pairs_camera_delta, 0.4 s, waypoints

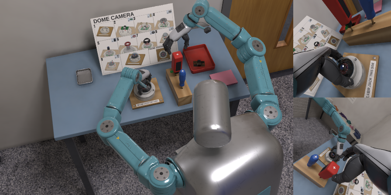R 139 -222 1673, 4 59 81, -95 26 -14, 62, tips 15 8 124, 24 85 125, 6 85 125. L -12 -55 1804, 2 59 81, -39 75 -53, 68, tips 16 -4 124, 24 -88 125, 7 -88 125. Base. Camera 1487, -4 -59 -81

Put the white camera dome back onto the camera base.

R: position x=+0 y=+0 z=+0 rotation rx=+0.1 ry=+0.5 rz=+0.4 grip=+1 thumb thumb_x=+0 thumb_y=+0 thumb_z=+0 index index_x=+0 index_y=+0 index_z=+0 middle middle_x=+0 middle_y=-1 middle_z=+0 | L: position x=-3 y=+1 z=+0 rotation rx=+0.0 ry=+0.1 rz=-0.7 grip=-15 thumb thumb_x=+1 thumb_y=-20 thumb_z=-1 index index_x=-1 index_y=+10 index_z=+0 middle middle_x=+0 middle_y=+10 middle_z=-1 | base forward=+0 left=+0 turn_left=+0.0
